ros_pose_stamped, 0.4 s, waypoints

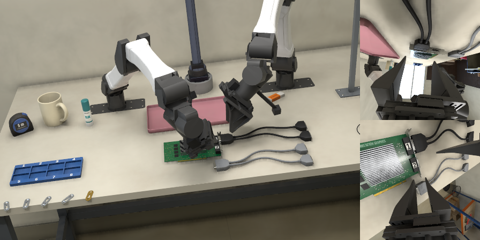R 442 -10 60, -13 51 -85, 11 86 50, 25. L 363 63 61, 3 -72 -69, 100 0 4, 64. Camera 1704 -108 916, -85 1 -52, 8 99 -10
right_pose: {position: {x: 0.4422, y: -0.0096, z: 0.0601}, orientation: {x: -0.039, y: -0.961, z: -0.263, w: 0.076}}
right_gripper: {position: 0.0249}
left_pose: {position: {x: 0.3633, y: 0.0631, z: 0.0606}, orientation: {x: 0.656, y: 0.646, z: -0.262, w: 0.290}}
left_gripper: {position: 0.0640}

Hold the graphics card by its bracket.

right_pose: {position: {x: 0.4443, y: 0.0010, z: 0.0548}, orientation: {x: -0.039, y: -0.959, z: -0.270, w: 0.078}}
left_pose: {position: {x: 0.3619, y: 0.0544, z: 0.0563}, orientation: {x: 0.673, y: 0.622, z: -0.268, w: 0.297}}
